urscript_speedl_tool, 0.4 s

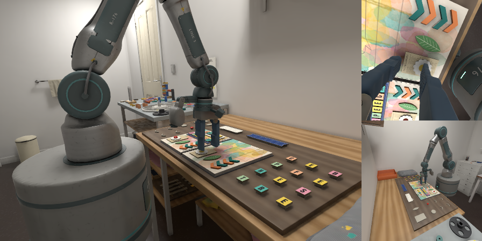R 59 267 702, -8 100 -4, -88 -9 -47, 47. Camera 319, -2 23 97, 100 7 0

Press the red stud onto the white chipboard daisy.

speedl(in_tool([-0.141, -0.058, -0.042, -0.11, -0.01, 0.00]), a=5)
rq_move(190)
